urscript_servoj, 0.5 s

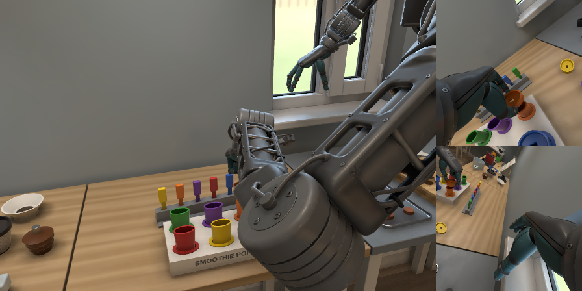R joints 2 138 -39 138 36 4 70, 354 -378 293, 0 0 -100, 91 42 0, 96, tips 15 -12 123, 21 106 124, 4 106 125, -13 107 122. L joints 37 45 -68 119 39 -55 18, 419 55 137, 2 0 -100, -62 78 -1, 20, tips 15 -22 124, 15 -69 125, 7 -44 63, -10 -42 56. Torso joints 523. Base. Camera 150 740 568, 41 -82 -40, -90 -43 -4
servoj([0.0427, 2.4159, -0.6741, 2.4170, 0.6368, 0.0669, 1.2207]) # right
rq_move(0) # right
set_thumb([0.015, -0.012, 0.123]) # right
set_index([0.021, 0.106, 0.124]) # right
set_middle([0.004, 0.106, 0.125]) # right
set_ring([-0.013, 0.107, 0.122]) # right
servoj([0.6515, 0.7902, -1.1856, 2.0801, 0.6846, -0.9557, 0.3156]) # left
rq_move(201) # left
set_thumb([0.015, -0.022, 0.124]) # left
set_index([0.015, -0.069, 0.125]) # left
set_middle([0.007, -0.044, 0.063]) # left
set_ring([-0.010, -0.042, 0.056]) # left
set_torso([0.523])
set_base([0.000, 0.000, 0.0000])

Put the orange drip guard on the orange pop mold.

servoj([0.0423, 2.4163, -0.6734, 2.4175, 0.6370, 0.0659, 1.2210]) # right
servoj([0.6222, 0.8042, -1.1910, 2.0755, 0.6557, -0.9278, 0.3225]) # left
rq_move(241) # left
set_thumb([0.016, -0.033, 0.122]) # left
set_index([0.016, -0.057, 0.122]) # left
set_middle([0.007, -0.045, 0.063]) # left
set_base([0.000, 0.000, -0.0002])
